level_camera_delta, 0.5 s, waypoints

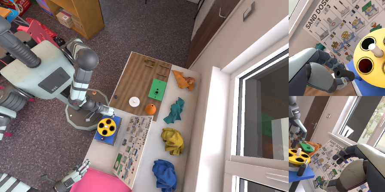R -256 823 -99, 27 75 60, 82 -51 27, 50, tips 13 8 105, 20 71 105, 5 71 105, -8 34 55. L -148 888 186, 1 100 2, -99 0 14, 15, tips 13 -24 104, 20 -52 105, 5 -52 105, -8 -36 46. Base. Camera 1829, 9 93 35, 100 -10 0

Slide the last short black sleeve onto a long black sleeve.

R500500500500500500501t500500500i500500500m500500500r500500500 L500541500500500500485t501491497i499504499m500506498r500500500 B500500500
